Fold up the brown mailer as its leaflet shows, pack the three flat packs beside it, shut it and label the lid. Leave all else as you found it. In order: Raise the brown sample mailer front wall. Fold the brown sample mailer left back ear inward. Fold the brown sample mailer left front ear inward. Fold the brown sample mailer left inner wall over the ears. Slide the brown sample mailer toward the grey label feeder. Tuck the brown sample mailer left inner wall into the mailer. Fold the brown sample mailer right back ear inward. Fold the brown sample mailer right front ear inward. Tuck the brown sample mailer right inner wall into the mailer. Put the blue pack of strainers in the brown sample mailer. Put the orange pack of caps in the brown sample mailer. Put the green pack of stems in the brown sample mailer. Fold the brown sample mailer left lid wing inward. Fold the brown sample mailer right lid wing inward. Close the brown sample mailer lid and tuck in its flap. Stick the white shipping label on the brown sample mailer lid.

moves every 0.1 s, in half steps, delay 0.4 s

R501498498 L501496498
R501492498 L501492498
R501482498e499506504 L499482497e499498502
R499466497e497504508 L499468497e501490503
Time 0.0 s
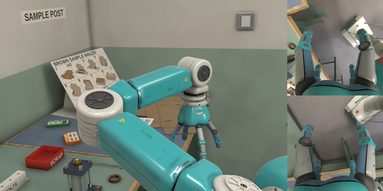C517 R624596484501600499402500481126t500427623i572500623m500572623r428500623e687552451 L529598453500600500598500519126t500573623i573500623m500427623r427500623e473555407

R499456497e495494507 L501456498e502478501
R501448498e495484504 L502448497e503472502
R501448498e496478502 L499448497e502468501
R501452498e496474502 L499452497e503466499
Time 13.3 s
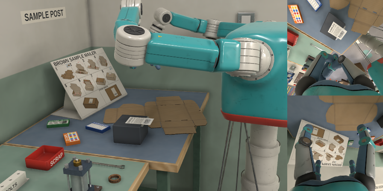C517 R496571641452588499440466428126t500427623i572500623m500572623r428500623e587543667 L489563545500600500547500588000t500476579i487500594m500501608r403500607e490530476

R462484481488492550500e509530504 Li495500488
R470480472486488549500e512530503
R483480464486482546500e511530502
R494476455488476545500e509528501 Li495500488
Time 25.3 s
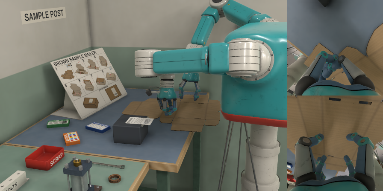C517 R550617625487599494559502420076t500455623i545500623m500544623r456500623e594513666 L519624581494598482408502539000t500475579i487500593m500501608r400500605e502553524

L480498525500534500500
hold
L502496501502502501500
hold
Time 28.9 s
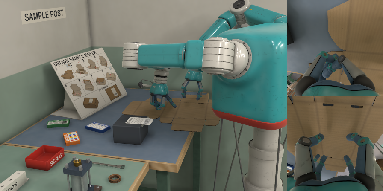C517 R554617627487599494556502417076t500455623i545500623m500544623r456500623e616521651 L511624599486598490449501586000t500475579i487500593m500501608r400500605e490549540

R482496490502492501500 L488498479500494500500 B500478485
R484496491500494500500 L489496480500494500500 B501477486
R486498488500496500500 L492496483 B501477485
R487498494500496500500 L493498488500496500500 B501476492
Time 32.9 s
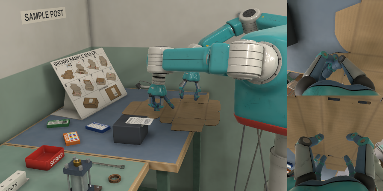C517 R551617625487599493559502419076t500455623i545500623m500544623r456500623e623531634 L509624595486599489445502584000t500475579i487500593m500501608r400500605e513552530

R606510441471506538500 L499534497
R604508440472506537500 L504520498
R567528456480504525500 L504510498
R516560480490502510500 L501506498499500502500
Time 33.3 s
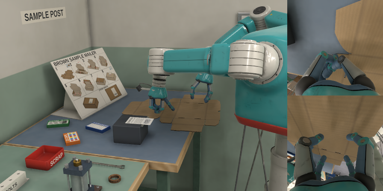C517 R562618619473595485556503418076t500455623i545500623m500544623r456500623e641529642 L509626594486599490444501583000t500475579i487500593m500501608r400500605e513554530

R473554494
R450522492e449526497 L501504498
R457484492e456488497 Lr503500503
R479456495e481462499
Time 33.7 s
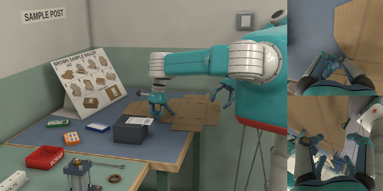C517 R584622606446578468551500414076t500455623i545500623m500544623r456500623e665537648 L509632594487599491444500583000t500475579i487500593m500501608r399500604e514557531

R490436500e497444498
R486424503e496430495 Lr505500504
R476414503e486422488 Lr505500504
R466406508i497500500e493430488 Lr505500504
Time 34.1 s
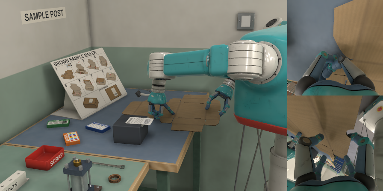C517 R576628604446577468551500414076t500455623i545500623m500544623r456500623e658543648 L508633594487599491445501583000t500475578i487500593m500501608r397500602e514557530

R450402512i496500500e491452489 Lr505500504
R435398516i495500500e487470491 Lr505500504
R423404517e474486492 Lr505500504
R413414521i494500500e458496491
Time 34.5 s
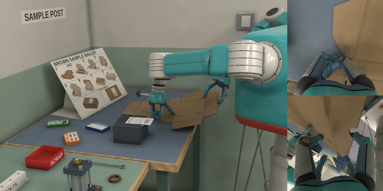C517 R573613605445577468550500414076t500455623i548500623m500544623r456500623e656529647 L509632595488599491444500583000t500475579i487500593m500501608r400500605e513557530

R404430524e441502487
R397444526i494500500e428510482
R401460524e425516478
R410474521
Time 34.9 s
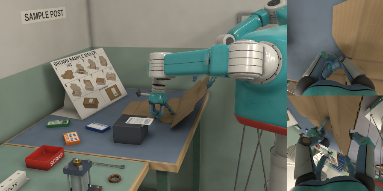C517 R560593608446578468551500414076t500455623i547500623m500544623r456500623e653522645 L509632595488599492444500583000t500475579i487500593m500501608r401500606e513557530

R468492507501500503500
R547508488 Lr505500504
R597524479 L501504496
R609538475i499500500
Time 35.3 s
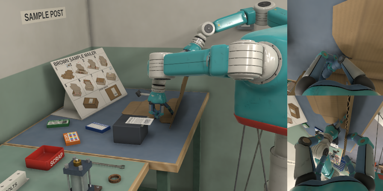C517 R538581614446577467551499414076t500455623i544500623m500544623r456500623e638524641 L509632595488599492444500583000t500475579i487500593m500501608r401500606e513557530

R600554474i501500500
R587564475
R560548483i502500500
R525518493i502500500
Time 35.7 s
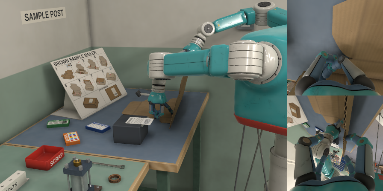C517 R543583612445577467551500414076t500455623i541500623m500544623r456500623e642523642 L509632595488599492444500583000t500475578i487500593m500501608r401500606e513557530

R504502498i502500500
hold
hold
hold
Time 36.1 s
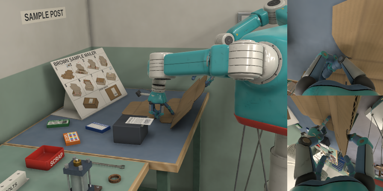C517 R562594608445577467551500414076t500455623i543500623m500544623r456500623e654522645 L509632595488599492444500583000t500475578i487500593m500501608r401500606e513557530

R497498501
R496498502
hold
hold
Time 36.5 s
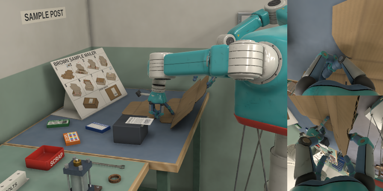C517 R562595608445577467551500414076t500455623i544500623m500544623r456500623e654522645 L509632595488599492444500583000t500475579i487500593m500501608r401500606e513557530

R555480501507500490500t500502500m500498500r502500500 L490470472497492505500
R605462506517502478500t500510500m500490500r510500500 L482438444498482503500
R605456516527502468500t500512500m500488500r512500500e556424478 L488436414502468501500r501500501
R567464529532502461500t500512500m500488500r512500500e508434474 L500458391506456499500r497500498
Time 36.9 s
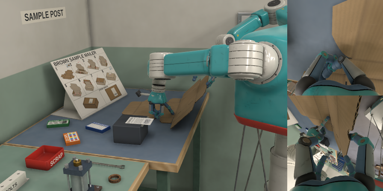C517 R562595608445577467551500414076t500455623i545500623m500544623r456500623e654523645 L509632595488599492444500583000t500475579i487500593m500501608r401500606e513557530

R478478536528502459500t500512500m500488500r512500500 L504470377506444499500
R397490534523500460500i499500500 L509472380500434500500
R368506523518500464500t500509497i484500498m500488497r512500497 L515482411489422502500r499500499
R374518518514500469500t500503500i497500500m500498500r502500500 L522492443479410505500
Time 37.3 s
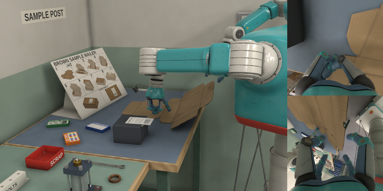C517 R578589610456587477550503414062t500463623i545500623m500538623r462500623e664512643 L507623584489599490434500575000t500475579i487500593m500501608r406500609e503550520

R394554513510500475500t500502500i491500500m500497500r503500500 L522510489471402504500
R416596506507502483500i489500501 L514528529464398502500
R457610499506502492500m500499501r501500501 L506526533471428500500
R500600493504500501500i490500500r501500500 L504510515488470499500
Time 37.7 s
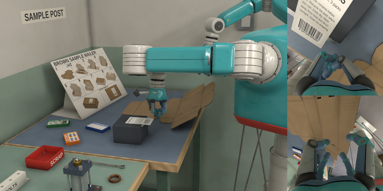C517 R564587618484598494551503414039t500474623i542500623m500526623r474500623e639508636 L508618560494599486406499535000t500475578i487500593m500501608r402500607e493545501

R534578489509500518500t500513495i485500494m500482493r518500493 L504498501
R548560487513502538500t500500501i496500500m500499500r500500501 L504496498502500501500
R542542488509500543500t500498501m500502501r497500501e531456511 L503496499500500500500
R532534488507500536500 L500498500
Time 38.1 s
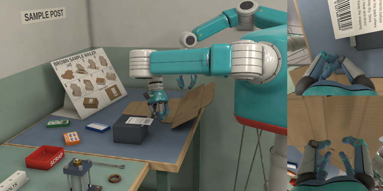C517 R547602619498600499551500414034t500476623i532500623m500524623r476500623e615524626 L512622561507594466404497474000t500475579i487500593m500501608r402500607e498551512

R523526491507500529500i502500501e513490506
R520526492505500528500e529532532
R518528495507500532500e554576556
R514528497510500538500m500501500e572612564
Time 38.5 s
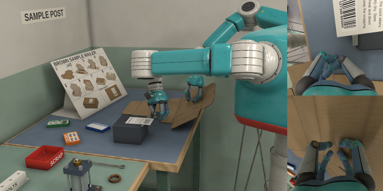C517 R554620618477597507549518415026t500479623i522500622m500519622r481500622e620521630 L512623562509593464406497467000t500475579i487500592m500501608r402500606e499552513

R509522501510502536500e570610550
R503516502507502525500e542572524
R501512498504500512500e520542509
Re508520503
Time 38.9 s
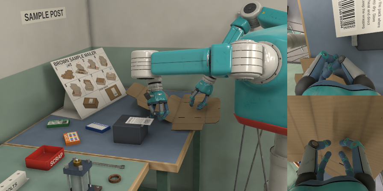C517 R558626616456589511544532416033t500477623i523500623m500523623r476500623e626527636 L512623562509593464406497467000t500475579i487500593m500501608r402500606e499552513

R500508500i503500501m500503501
Ri504500502
Ri505500502m500504502
Rm500505502
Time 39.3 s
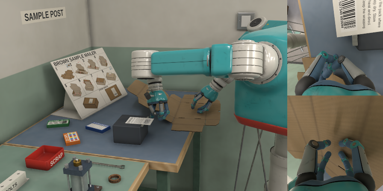C517 R559630616441579515537543418032t500477623i521500622m500522622r476500623e636543643 L512623562509593464406497467000t500475578i487500593m500501608r402500606e499551513

Ri506500502
Ri507500503m500506502 L499498502
hold
Ri508500503m500507503
hold
Ri509500503m500508503
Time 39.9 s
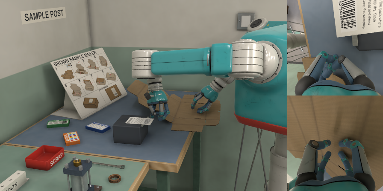C517 R559630616440579515536544418031t500477623i521500622m500521622r476500623e637544643 L512623562509593464406497467000t500475579i487500593m500501608r402500606e499551513

Ri510500503 L499498502502504501500
R502512501m500509503 L493508507506518502500
R503514502500498500500i511500504m500510503 L485518514511534505500
R503518502 L482520526515542506500
Ri512500504m500511503 L481518538521540505500
Ri513500504 L484514545521532502500
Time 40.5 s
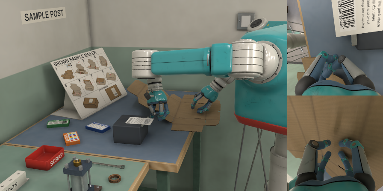C517 R559630616440579515536544418031t500477623i521500622m500521622r476500623e637544643 L512623562509593464405497468000t500475579i487500592m500501608r402500606e499551513

Rm500512503 L488512545517526500500
R503520502i514500504 L493506542522514496500
Rm500513504 L496500534531508494500
Ri515500504 L499488530537514492500
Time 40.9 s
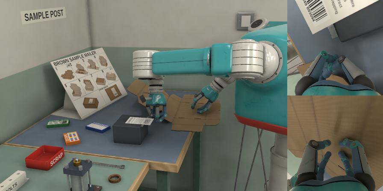C517 R559630616439578515536544418031t500477623i521500622m500521622r476500623e638544643 L509627567498596472400496492000t500475579i487500593m500501608r402500606e500552514

Ri516500504m500514504 L506476531540524491500
Rm500515504 L529450518527532496500r497500497
R505520496i517500505m500516504 L554432498509536501500
L578438488495526504500
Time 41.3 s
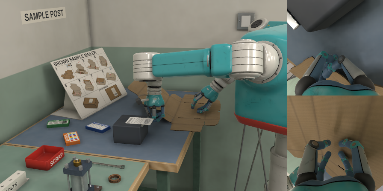C517 R559630616439578515536544418031t500477623i521500622m500521622r476500623e638544643 L506629576496599488400497507000t500475578i487500593m500501608r404500608e499554513

Ri518500505m500517504 L593456484488508504500r495500495
Ri519500505m500518504 L596482481484494501500r494500494
L591502477486488500500r493500494
Ri520500505m500519504 L577512480488488499500r494500494
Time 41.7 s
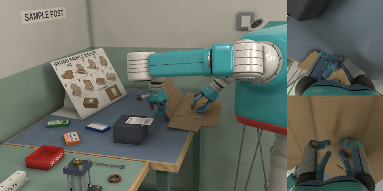C517 R559629616439578516536545418031t500477623i521500622m500521622r476500623e638544643 L512621580501599510405497530000t500475578i487500593m500501608r407500611e495550506

Rm500520504 L558516486488490499500r494500494
Ri521500505 L537512492490496500500r494500494
Ri521500505m500520504 L519508494493500500500r495500496
Ri522500505 L509504497496502499500
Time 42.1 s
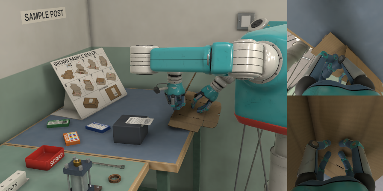C517 R559629616439578516536545418031t500477623i521500622m500521622r476500623e638544643 L531617575499600501404498528000t500475578i487500593m500501608r406500610e498547512

Rm500521504 L503500499r497500497
Ri522500505 L484490506503506499500r502500502
Ri523500505m500521504 L459482511510510500500
L430480517513516499500r503500502
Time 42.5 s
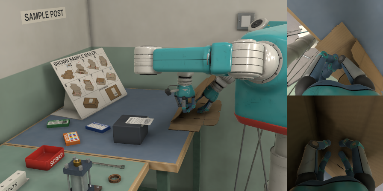C517 R559630616439578515536544418032t500477623i522500622m500522622r476500623e638544643 L539619573498600495403500523000t500475579i487500592m500501608r400500605e501549517

Rm500521504 L407488523514516497500r504500503
Ri524500504m500521504 L397508526514508497500r505500504
L399526523514498497500r503500502
Rm500522504 L422538505508488498500r499500499
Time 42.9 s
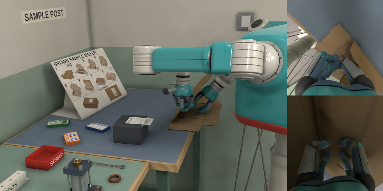C517 R559630616439578515536544418032t500477623i522500623m500522623r476500623e638544643 L537618574499600497403500525000t500475579i487500593m500501608r399500604e499548514

L448536481501476498500r497500498e490510476
Ri525500504 L476520447488462499500r496500497e488496472
L498500426480454501500
L505494447484470501500
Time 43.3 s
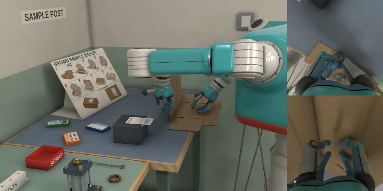C517 R559629616439578515536544418033t500477623i522500623m500523623r476500623e638544643 L517618579501600508405498532000t500475578i487500593m500501608r405500609e495550506

Ri525500504m500523504 L501498481
L500498500499498502500
Ri526500504
hold
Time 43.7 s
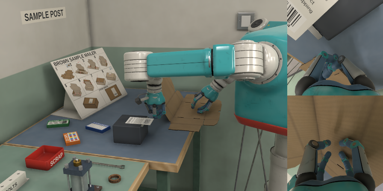C517 R559629616439578515536544418033t500477623i523500623m500523623r476500623e638544643 L508624570500600503400500506000t500475578i487500593m500501608r402500607e493550500

hold
hold
Ri527500504m500523504 L499500502
hold
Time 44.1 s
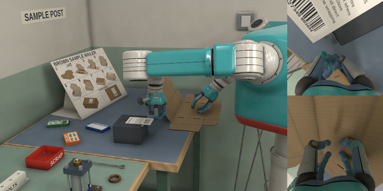C517 R559629616439578515536544418033t500477623i523500623m500523623r476500623e638544643 L508623567499600501400499501000t500475578i487500592m500501608r402500606e492549499

hold
L501500503
Rm500524504
Ri528500504
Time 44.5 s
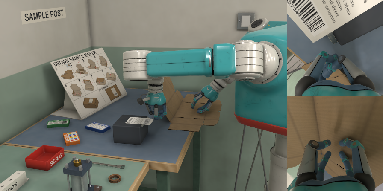C517 R559629616439578515536544418033t500477623i523500623m500523623r476500623e638544643 L508623567499600501400499502000t500475579i487500592m500501608r402500606e492549499

R501510503498502492500t500497500i531500503m500527503r497500500 L502492489494494498500
R498486506495508482500i532500502m500528503e472456488 L509478472482480498500
R490478508494508474500m500526502e452432474 L519476462484486499500e499486504
R477488506491504467500r499500500e433436459 L533492462501512498500
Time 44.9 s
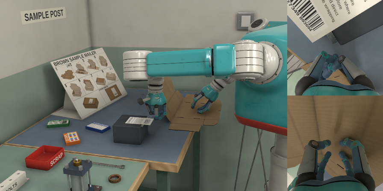C517 R559629616439578515536544418033t500477623i523500623m500523623r476500623e638544643 L508624567499600501400499502000t500475579i487500592m500501608r402500606e493549500

R464494502489502463500i509500499m500505499e433460456 L544504460514528497500
R457496502489500463500i501500500m500494500e441484459 L550504466517528497500
R459498503490500464500i482500499m500481498e446508463 L561502471511520498500
R461504504491500467500i477500498m500480498 L578494471501504498500
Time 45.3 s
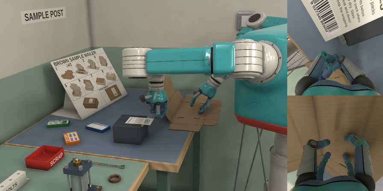C517 R558627617449585515537538415056t500474623i543500626m500543626r474500623e632535640 L510621563500600492400499494000t500475578i487500593m500501608r402500606e492547499

R469512503490500472500i479500498m500484498 L591488470494490498500
R476516503493500478500 L600488479491486499500
R482518505496500485500m500496499 L601492491491486499500
R489522502496498492500 L600500503493486500500
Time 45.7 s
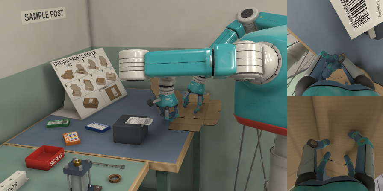C517 R550627618474596509544520413056t500474623i548500625m500543626r473500623e619531632 L521622555501600502401501512000t500475578i487500593m500501608r402500606e490547492

R496522502498500496500 L600504513493486500500
R500522500 L598508523493488500500
Ri498500501 L594512533494488501500
Rm500499501 L593514534496488499500e564522583
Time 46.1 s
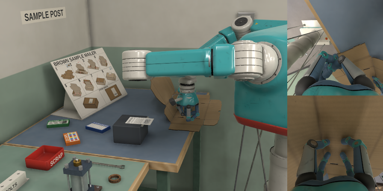C517 R545630619490599503546507412041t500474623i529500624m500528624r473500623e612540626 L539620551502600497400502505000t500475578i487500592m500501608r402500606e493549501

L594512533496488499500
Ri498500502 L594512533494488501500
L591514533494488501500
Ri497500502 L582520537496490499500
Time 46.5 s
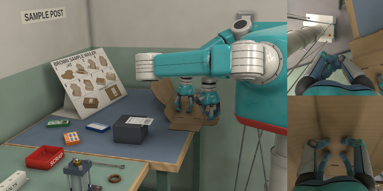C517 R544631619494600502547504412040t500474623i528500622m500527622r473500623e610542625 L563622555502600492400501494000t500475579i486500592m500501608r402500606e503555519

Rm500498502 L566530538497492498500
L536542539498494499500i496500489
Ri497500502 L512550540
L498554538
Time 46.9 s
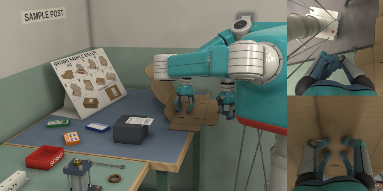C517 R544631619495600502547504412040t500474623i528500622m500527622r473500623e610543625 L584625562502599488401500485000t500475579i486500592m500501608r402500606e519560535

L491548535
Ri497500501 L469526527
L456502518
Rm500498500 L472480510
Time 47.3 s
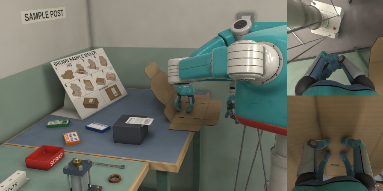C517 R544631619495600502547504412040t500474623i528500623m500527623r473500623e610542625 L593634570502599486402500480000t500475578i487500593m500501608r402500606e531566540

Ri496500501 L491464503
R500524500 L491450503
R500524500499500502500 L481440506
L465438512r496500497
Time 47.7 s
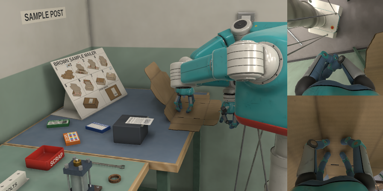C517 R544631619495600502547504412040t500474623i528500623m500527624r473500623e610542625 L588640576503599487402500480000t500475578i487500593m500501608r402500606e531568540

Rm500501501 L450444517r493500494
Ri502500502m500503501 L438458520r489500490
R505520496500498500500i506500502 L431472523r487500488
Ri509500503m500508502 L432488521497496501500r489500490
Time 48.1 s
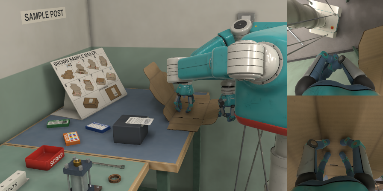C517 R544631619495600502547504412038t500474623i525500623m500525623r473500623e610543625 L587632576503599486402500481000t500475578i487500592m500501608r406500610e529563540

Ri511500503m500509503 L443496519493496500500i496500489m500511487
Ri512500504m500510503 L455498516488496499500i496500489
R507518497500500500500t500499500i514500504m500511504 L465498512488496499500r498500498
Ri515500504m500512504 L475500507491496499500r501500501
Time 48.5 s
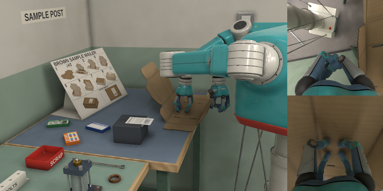C517 R543631619494600502547504412034t500474623i519500621m500521621r473500623e610543624 L577623579503599486401501483000t500475578i486500592m500501608r407500612e522557537

Ri517500504m500513504 L485502504493496500500r501500501
Ri518500505m500515505
Ri519500505m500516505 L500502500502496501500
Ri520500505m500517505 L516502494509496504500r501500501
